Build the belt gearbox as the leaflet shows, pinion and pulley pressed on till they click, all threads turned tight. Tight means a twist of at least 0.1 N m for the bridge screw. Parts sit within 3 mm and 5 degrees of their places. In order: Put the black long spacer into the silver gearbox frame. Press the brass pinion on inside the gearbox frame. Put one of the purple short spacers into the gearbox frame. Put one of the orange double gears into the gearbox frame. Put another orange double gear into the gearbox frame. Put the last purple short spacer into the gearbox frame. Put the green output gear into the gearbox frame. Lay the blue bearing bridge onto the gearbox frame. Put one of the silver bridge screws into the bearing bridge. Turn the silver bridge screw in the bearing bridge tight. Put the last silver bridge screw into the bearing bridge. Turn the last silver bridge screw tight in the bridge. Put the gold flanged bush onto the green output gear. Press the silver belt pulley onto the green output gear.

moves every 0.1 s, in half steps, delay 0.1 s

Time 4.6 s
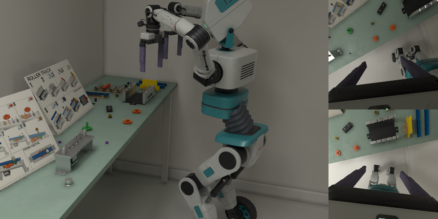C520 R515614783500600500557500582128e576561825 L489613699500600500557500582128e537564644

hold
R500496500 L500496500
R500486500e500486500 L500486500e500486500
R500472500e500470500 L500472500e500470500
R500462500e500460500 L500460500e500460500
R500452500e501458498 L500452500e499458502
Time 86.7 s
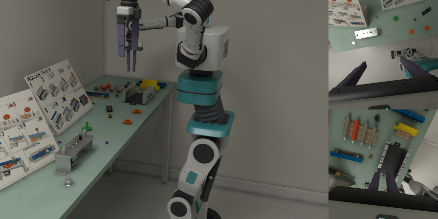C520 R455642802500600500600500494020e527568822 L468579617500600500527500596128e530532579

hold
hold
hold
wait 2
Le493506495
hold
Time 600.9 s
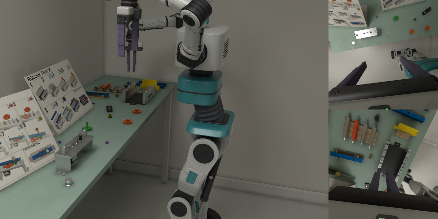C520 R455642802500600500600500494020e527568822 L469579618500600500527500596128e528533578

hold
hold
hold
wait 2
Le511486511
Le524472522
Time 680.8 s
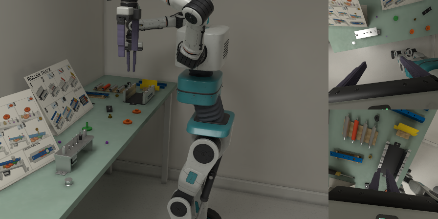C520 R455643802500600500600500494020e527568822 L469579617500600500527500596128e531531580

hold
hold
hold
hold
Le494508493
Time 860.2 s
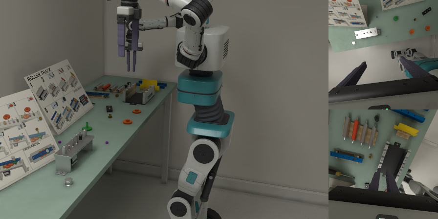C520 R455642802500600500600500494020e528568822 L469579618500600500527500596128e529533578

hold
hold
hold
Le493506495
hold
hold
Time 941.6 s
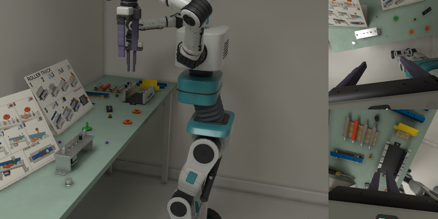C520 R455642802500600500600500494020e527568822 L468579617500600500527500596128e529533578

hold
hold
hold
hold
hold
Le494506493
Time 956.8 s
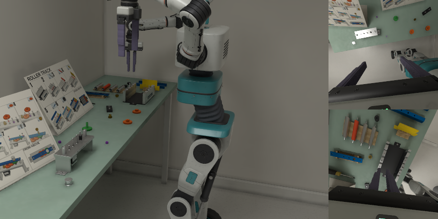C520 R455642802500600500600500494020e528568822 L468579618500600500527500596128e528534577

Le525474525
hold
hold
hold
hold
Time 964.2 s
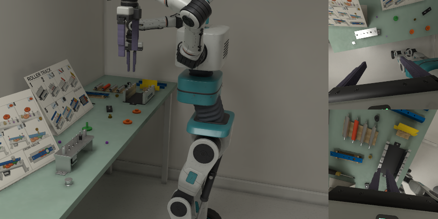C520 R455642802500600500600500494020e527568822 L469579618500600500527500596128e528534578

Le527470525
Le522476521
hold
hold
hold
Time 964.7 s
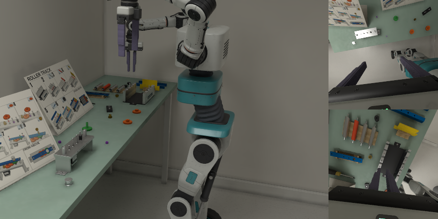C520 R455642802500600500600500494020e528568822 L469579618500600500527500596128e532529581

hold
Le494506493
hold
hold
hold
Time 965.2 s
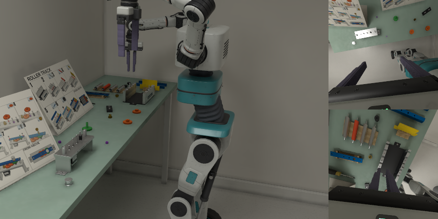C520 R455642802500600500600500494020e527568822 L468579618500600500527500596128e531530581

hold
hold
Le494508493
hold
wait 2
Le493508495
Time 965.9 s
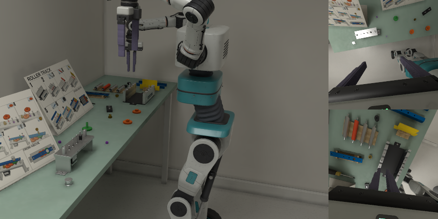C520 R455642802500600500600500494020e527568822 L469579617500600500527500596128e530531580

hold
hold
hold
hold
Le494506493
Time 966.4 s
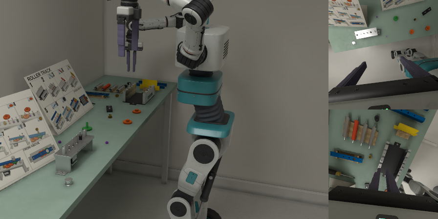C520 R455642802500600500600500494020e528568822 L468579618500600500527500596128e530532579

hold
hold
Le495506496
hold
hold
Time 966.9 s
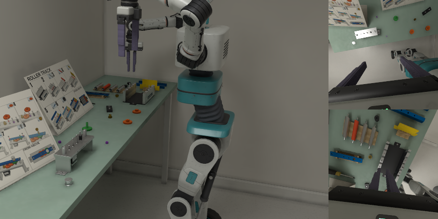C520 R455643802500600500600500494020e527568822 L469579618500600500527500596128e528533578

hold
hold
hold
Le495504496
hold
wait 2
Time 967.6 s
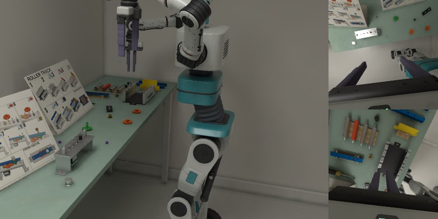C520 R455642802500600500600500494020e527568822 L468579618500600500527500596128e528534577

hold
hold
Le516482515
Le528468528
Le523474524
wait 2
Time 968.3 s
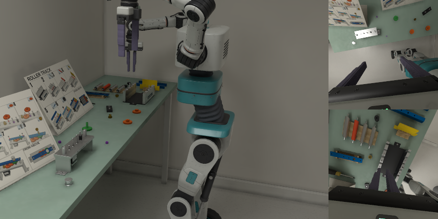C520 R455643802500600500600500494020e527568822 L469579618500600500527500596128e532529581

hold
hold
hold
hold
Le494506493
hold
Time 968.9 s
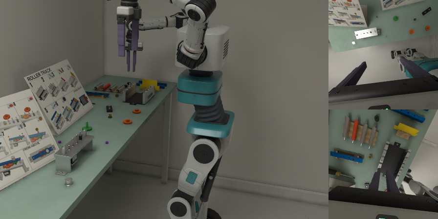C520 R455642802500600500600500494020e528568822 L468579618500600500527500596128e532529581

hold
hold
hold
Le495506496
hold
Le494508493
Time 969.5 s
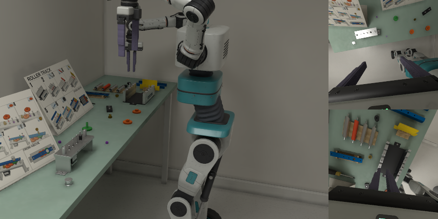C520 R455643802500600500600500494020e527568822 L469579618500600500527500596128e531531580

hold
hold
hold
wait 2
Le493506495
hold
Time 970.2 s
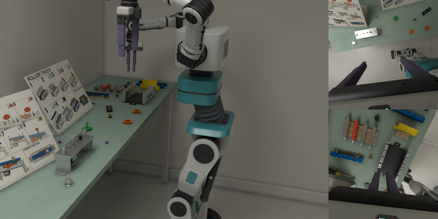C520 R455642802500600500600500494020e528568822 L469579618500600500527500596128e530532579

hold
hold
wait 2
Le494508493
hold
hold
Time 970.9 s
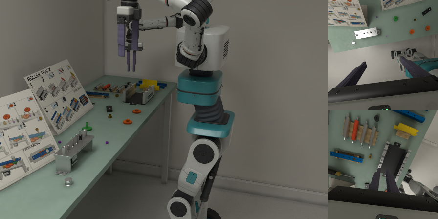C520 R455642802500600500600500494020e528568822 L469579618500600500527500596128e529533578

hold
hold
hold
Le495506496
hold
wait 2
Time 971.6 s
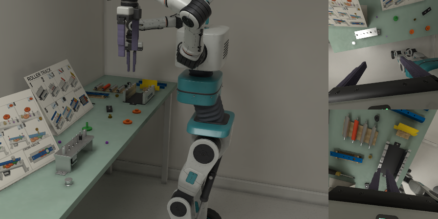C520 R455642802500600500600500494020e528568822 L468579618500600500527500596128e528534577

hold
Le513484511
Le525470525
Le523474524
hold
hold
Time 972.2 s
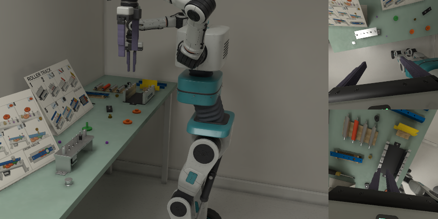C520 R455643802500600500600500494020e527568822 L469579618500600500527500596128e532530581

hold
hold
hold
Le494506493
hold
hold
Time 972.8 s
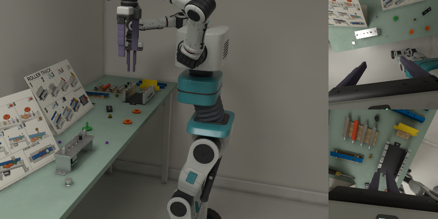C520 R455642802500600500600500494020e528568822 L468578618500600500527500596128e531530581

hold
hold
hold
Le494508493
hold
hold
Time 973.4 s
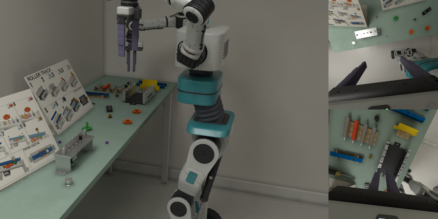C520 R455643802500600500600500494020e527568822 L469579618500600500527500596128e531531580

hold
hold
Le495506496
hold
Le494506493
hold
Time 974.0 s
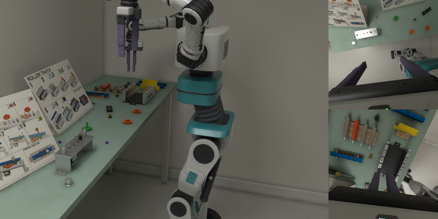C520 R455642802500600500600500494020e528569822 L468579617500600500527500596128e530532579

hold
hold
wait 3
Le493508495
hold
hold
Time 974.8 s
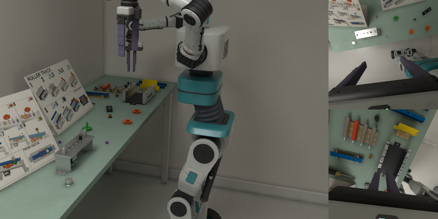C520 R455643802500600500600500494020e527568822 L469579618500600500527500596128e529533578

hold
hold
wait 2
Le493506495
hold
hold
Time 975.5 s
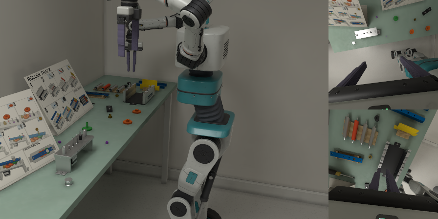C520 R455642802500600500600500494020e528568822 L469578618500600500527500596128e528534577

hold
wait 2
Le513484511
Le527470525
Le525472525
hold
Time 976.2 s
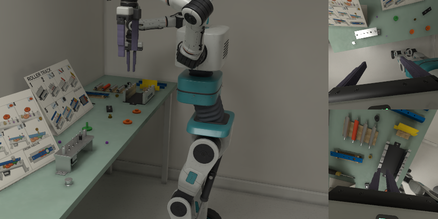C520 R455642802500600500600500494020e527568822 L469579617500600500527500596128e530531580

hold
hold
hold
hold
hold
hold
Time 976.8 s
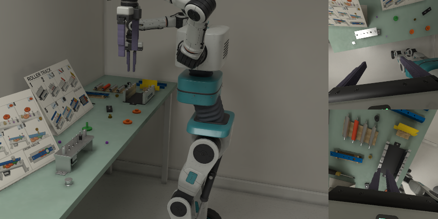C520 R455642802500600500600500494020e527568822 L469579618500600500527500596128e532529581

Le494508493
hold
hold
hold
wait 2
Le494506493
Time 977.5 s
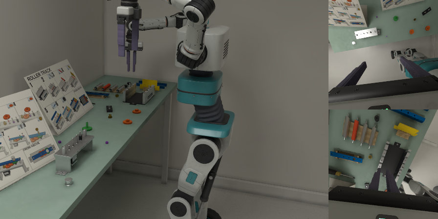C520 R455642802500600500600500494020e528568822 L468579618500600500527500596128e531530580

hold
hold
hold
hold
Le495506496
hold
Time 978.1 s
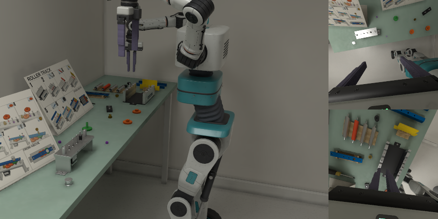C520 R455642802500600500600500494020e527568822 L469579618500600500527500596128e530531580

Le494506493
hold
hold
hold
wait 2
Le495506496
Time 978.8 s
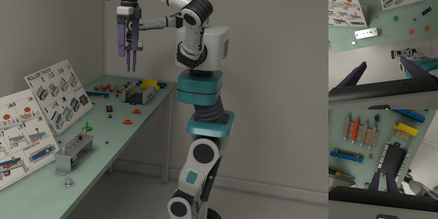C520 R455642802500600500600500494020e527568822 L468579618500600500527500596128e529533578

hold
hold
hold
hold
hold
Le493508495
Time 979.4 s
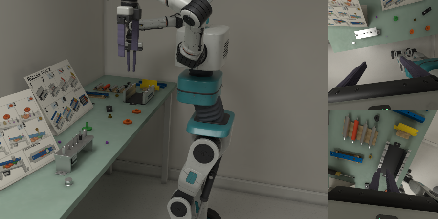C520 R455642802500600500600500494020e527568822 L469579618500600500527500596128e529533578

hold
hold
hold
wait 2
Le511486511
Le524472522
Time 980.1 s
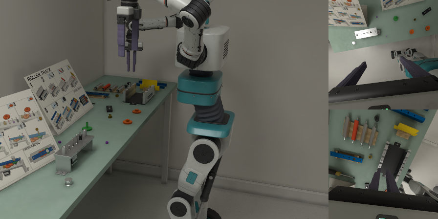C520 R455642802500600500600500494020e528568822 L468579618500600500527500596128e528534577

Le525472525
hold
hold
hold
hold
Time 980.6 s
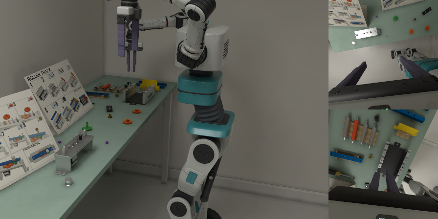C520 R455642802500600500600500494020e528568822 L469579618500600500527500596128e532530581

hold
hold
hold
Le494506493
hold
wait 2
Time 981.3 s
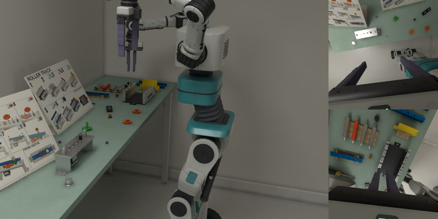C520 R455642802500600500600500494020e527568822 L468579618500600500527500596128e531530580

hold
hold
Le493506495
hold
hold
hold
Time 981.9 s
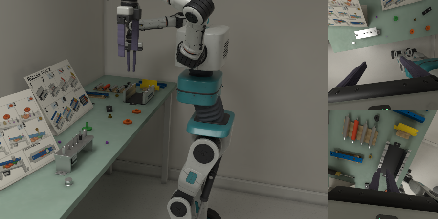C520 R455642802500600500600500494020e527568822 L469579617500600500527500596128e530531580

Le494508493
hold
hold
hold
hold
Le493506495
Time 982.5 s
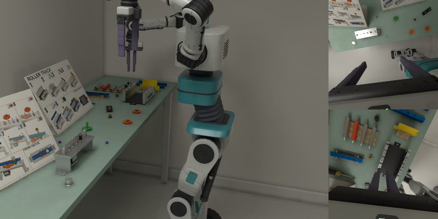C520 R455642802500600500600500494020e527568822 L468579618500600500527500596128e530532579

hold
hold
hold
hold
Le493506495
hold
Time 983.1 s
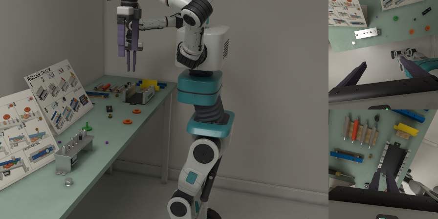C520 R455642802500600500600500494020e528568822 L469579618500600500527500596128e529533578

hold
hold
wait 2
Le514484514
Le525470525
Le522476521
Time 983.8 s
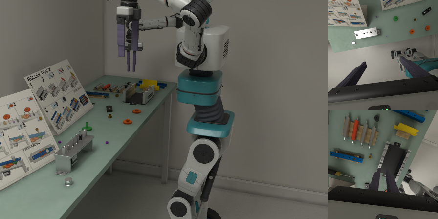C520 R455642802500600500600500494020e527568822 L468579617500600500527500596128e529532579

hold
hold
hold
hold
hold
Le492508493
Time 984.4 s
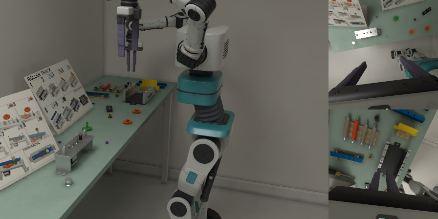C520 R455642802500600500600500494020e527568822 L469579618500600500527500596128e532529581

hold
hold
hold
hold
hold
Le494508493
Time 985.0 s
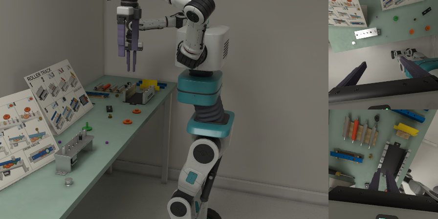C520 R455642802500600500600500494020e528568822 L468579618500600500527500596128e531530580

hold
hold
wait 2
Le495504496
hold
Le494506493
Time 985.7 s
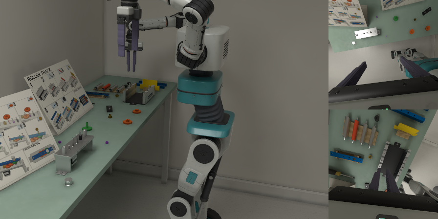C520 R455642802500600500600500494020e528568822 L469579618500600500527500596128e530532579

hold
hold
hold
hold
Le495506496
hold
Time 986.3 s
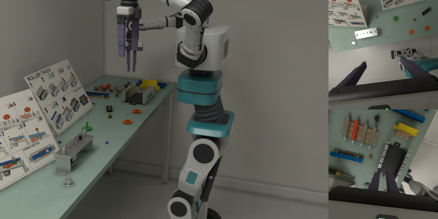C520 R455642802500600500600500494020e527568822 L468579618500600500527500596128e529532578

hold
hold
hold
hold
Le493506495
hold
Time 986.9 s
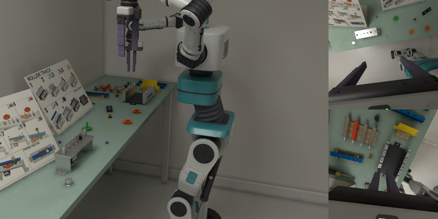C520 R455642802500600500600500494020e527568822 L469579618500600500527500596128e529533578

hold
hold
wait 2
Le514484514
Le527470525
Le523474524
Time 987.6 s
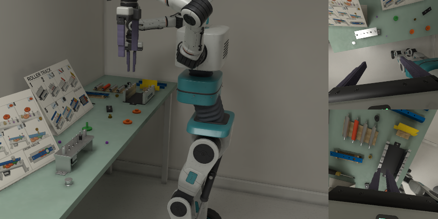C520 R455643802500600500600500494020e527568822 L468579617500600500527500596128e529533578

hold
hold
hold
hold
hold
Le494508493
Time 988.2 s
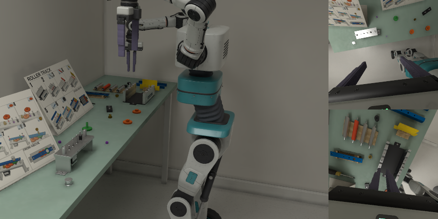C520 R455642802500600500600500494020e527568822 L468579618500600500527500596128e532529581

hold
hold
hold
hold
hold
Le492508493
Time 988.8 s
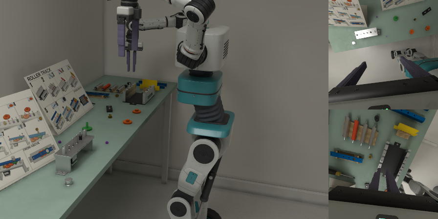C520 R455642802500600500600500494020e528568822 L468579618500600500527500596128e531530581

hold
hold
hold
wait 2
Le492508493
hold
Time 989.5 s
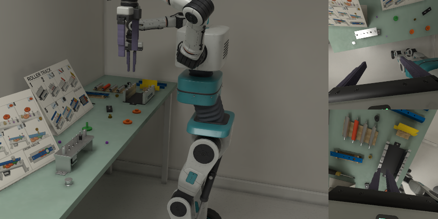C520 R455642802500600500600500494020e528568822 L469579618500600500527500596128e530531580

hold
hold
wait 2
Le494508493
hold
hold
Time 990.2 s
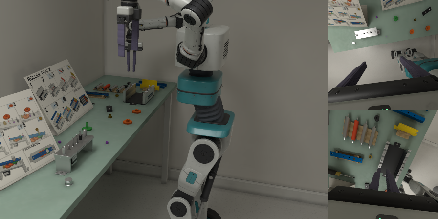C520 R455642802500600500600500494020e527568822 L469579618500600500527500596128e529533578

hold
hold
hold
Le495506496
hold
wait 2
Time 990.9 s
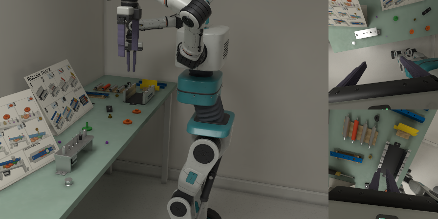C520 R455642802500600500600500494020e528568822 L468579618500600500527500596128e528534577

hold
Le513484511
Le525470525
Le523472524
hold
hold
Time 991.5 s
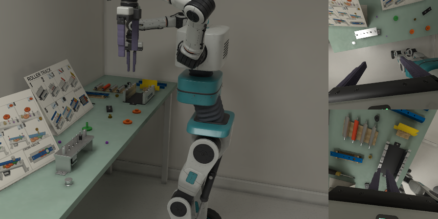C520 R455642802500600500600500494020e527568822 L469579618500600500527500596128e532530581

hold
hold
hold
hold
Le495506496
hold
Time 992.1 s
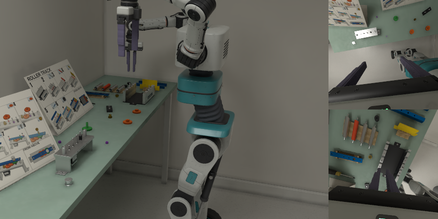C520 R455642802500600500600500494020e527568822 L468579618500600500527500596128e532529581

hold
hold
hold
Le496506494
hold
Le492508493
